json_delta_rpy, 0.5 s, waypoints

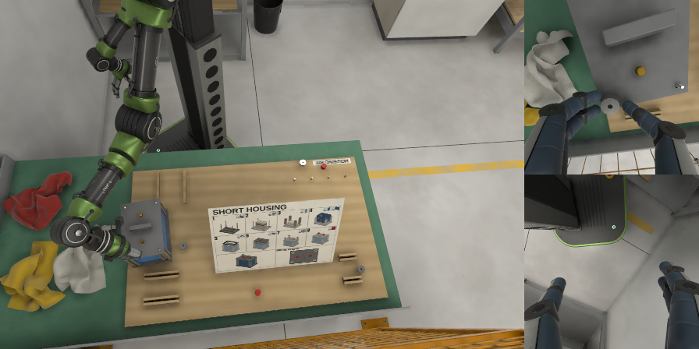R 129 -222 747, 0 0 -100, 100 0 0, 126, tips 0 -75 146, 12 74 147, -12 74 147. L 526 547 1006, 0 0 -100, -66 75 0, 29, tips 0 24 146, 12 -22 146, -12 -22 147. Base. Camera 389 927 2075, -31 -27 -91, -76 65 7

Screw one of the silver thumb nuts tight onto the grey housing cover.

{"right": {"position": {"x": 0.0, "y": 0.3, "z": 0.1}, "thumb": {"thumb_x": 0.0, "thumb_y": 0.1, "thumb_z": 0.0}, "index": {"index_x": 0.0, "index_y": -0.1, "index_z": 0.0}, "middle": {"middle_x": 0.0, "middle_y": -0.1, "middle_z": 0.0}}, "left": {"position": {"x": 0.0, "y": 0.0, "z": -0.1}, "grip": 0.03, "thumb": {"thumb_x": 0.0, "thumb_y": -15.5, "thumb_z": -3.6}, "index": {"index_x": 0.0, "index_y": 10.3, "index_z": -1.6}, "middle": {"middle_x": 0.0, "middle_y": 12.7, "middle_z": -2.6}}, "base": {"forward": 0.1, "left": 0.0, "turn_left": 0.0}}
